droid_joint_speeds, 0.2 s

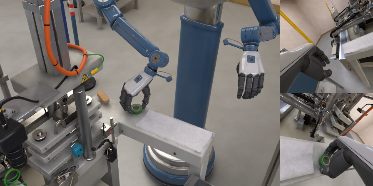R joints 66 6 -104 82 31 -87 116, 706 94 25, 3 -2 -100, 90 -44 3, 52, tips 21 29 176, 30 102 178, 5 103 178, -18 97 173, -39 100 155. L joints -32 21 25 139 10 -68 29, 450 514 154, 19 9 -98, -87 -45 -21, 24, tips 21 -43 177, 30 -89 178, 6 -89 178, -18 -90 173, -39 -92 155. Torso joints 880. Camera 1650 828 1087, -62 -47 -63, -60 80 -1

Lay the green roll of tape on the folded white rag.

[0.15, 0.07, 0.08, 0.24, 0.12, -0.18, -0.02, 0.73, 0.001, -0.004, 0.005, 0.000, -0.006, 0.001, -0.001, -0.007, 0.000, 0.000, -0.005, 0.000, 0.000, -0.005, 0.000, -0.01, 0.00, 0.01, 0.01, 0.00, 0.01, 0.00, 0.82, 0.000, 0.000, 0.000, 0.000, 0.000, 0.000, 0.000, 0.000, 0.000, 0.000, 0.000, 0.000, 0.000, 0.000, 0.000, 0.000]
